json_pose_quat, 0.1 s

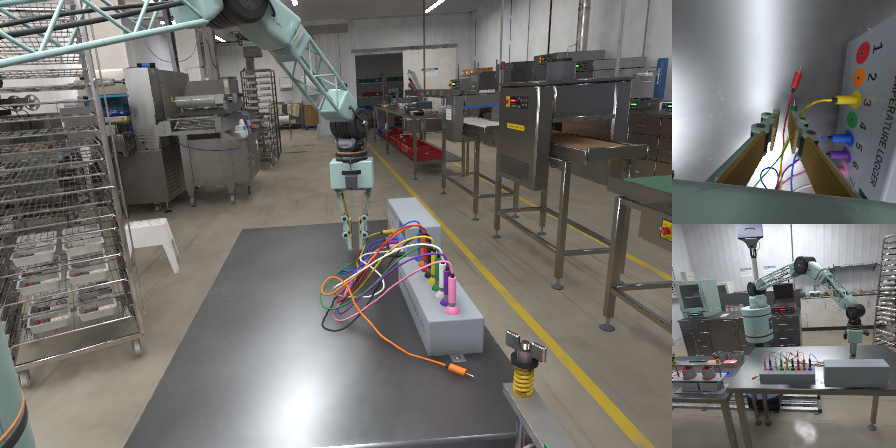R 798 -651 41, 0 0 -100, -14 -99 0, 18. Base. Camera -520 -578 473, 96 -1 -27, -3 -100 -6
{"arm": {"position": [0.798, -0.651, 0.041], "rotation": [0.001, -0.998, 0.070, 0.002], "gripper": 0.018}, "base": [0.000, 0.000, 0.000]}

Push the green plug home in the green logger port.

{"arm": {"position": [0.797, -0.664, 0.042], "rotation": [-0.001, -0.998, 0.070, 0.000]}}
